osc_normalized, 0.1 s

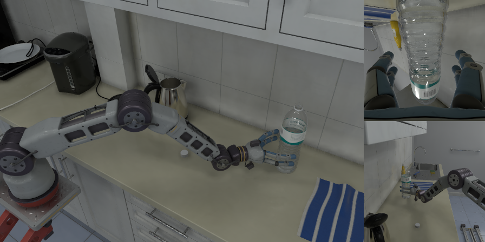R 893 -708 121, 71 -70 -1, 70 71 1, 126, tips 19 -71 147, 18 72 147, -18 72 147, -18 -72 146. Camera -63 -924 983, 64 46 -62, 56 -83 -4

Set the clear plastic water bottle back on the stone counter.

[-0.094, 0.089, 0.024, 0.000, 0.000, 0.000, -1.00, 0.000, -0.008, -0.003, 0.000, 0.000, 0.000, 0.000, 0.000, 0.000, 0.000, 0.000, 0.000]
